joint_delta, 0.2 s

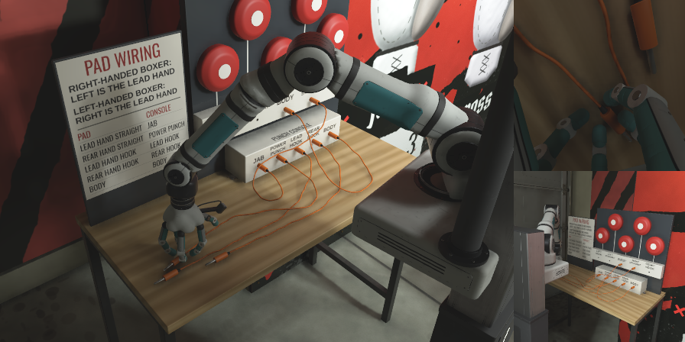R joints -35 58 82 3 38 -63, 560 362 24, 0 4 -100, -10 99 4, 104, tips 0 -119 127, 20 -6 147, 18 25 147, -18 25 147, -19 -6 147. Torso joints 761. Base. Camera -245 955 942, 56 -61 -56, -73 -68 1

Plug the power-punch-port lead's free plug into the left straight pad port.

R500508497499494501500t500500500i500500500m500500500r500500500l500501500 B500500500
